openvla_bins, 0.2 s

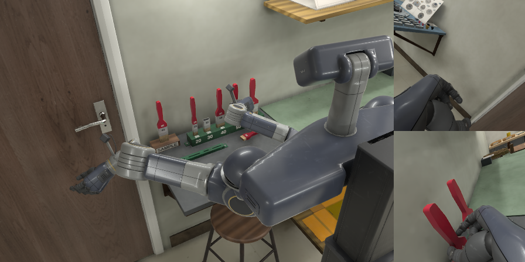R 176 -123 1507, -32 -6 95, 90 -32 29, 13, tips 19 27 124, 16 66 125, 7 44 67, -10 42 59, -22 40 54. L -427 184 1205, -83 26 49, 24 -63 74, 18, tips 15 -24 125, 16 -70 126, 6 -44 74, -10 -40 66, -21 -39 59. Base. Camera 959, -7 -80 -60

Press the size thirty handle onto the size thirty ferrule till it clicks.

128 129 127 128 128 128 44 127 125 128 128 130 128 128 127 128 128 128 128 128 128 129 128 128 128 128 128 128 46 128 128 128 128 128 128 128 128 128 128 128 128 128 128 128 128 128 128
